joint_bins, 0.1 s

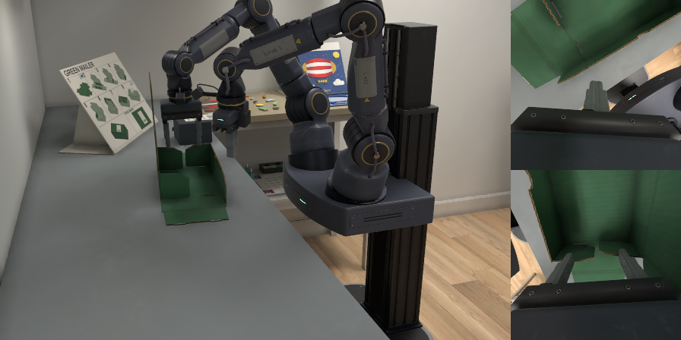R joints -20 30 -2 91 -19 67 -59, 471 -117 82, -1 0 -100, 100 -8 -1, 76. L joints -9 15 12 105 -15 66 -12, 392 120 115, -2 -13 -99, -65 -75 12, 0. Torso joints 385. Base. Camera 729 1421 530, -28 -90 -33, -95 30 -2

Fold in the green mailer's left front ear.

128 128 128 128 128 128 128 178 130 127 122 129 131 126 146 4 128 128 128 128
